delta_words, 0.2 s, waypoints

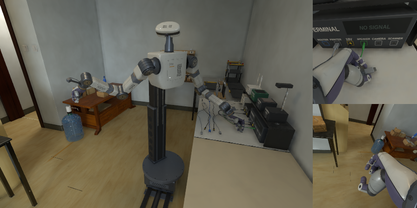R -604 432 1068, -24 94 -23, -69 0 73, 11, tips 17 28 106, 17 66 108, 7 43 74, -10 40 66, -21 39 59. L 696 704 1124, 5 86 -50, -99 0 -10, 12, tips 15 -27 124, 15 -64 126, 7 -44 68, -10 -42 61, -22 -41 55. Base. Camera 719, 0 39 92, 100 1 0

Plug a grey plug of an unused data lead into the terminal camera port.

R right 0 tipaway 0 open 1t500500500i500500500m500500499r500500500l500500500 L right 0 close 8t500493500i501504500m499500506r500501505l501501505 B500500500
